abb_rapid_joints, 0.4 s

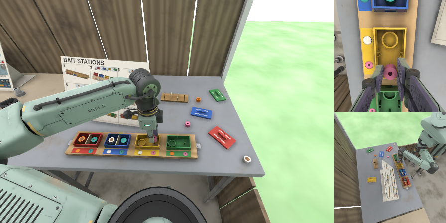R joints -70 104 75 136 -110 -89 34, 543 -6 72, 0 0 -100, 98 -21 0, 23. Torso joints 612. Base. Camera 235 -14 523, 69 -12 -72, -17 -98 0
MoveAbsJ [-70.2,104.4,75.3,136.1,-110.4,-89.5,34.2], vmax, fine, tool0;
g_MoveTo 22.8;
Set_torso [611.9];
Set_base [0.0,0.0,0.0];

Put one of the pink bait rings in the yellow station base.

MoveAbsJ [-70.3,103.8,76.4,136.8,-109.2,-89.0,33.9], vmax, fine, tool0;
g_MoveTo 19.0;
Set_base [0.2,-0.1,0.0];
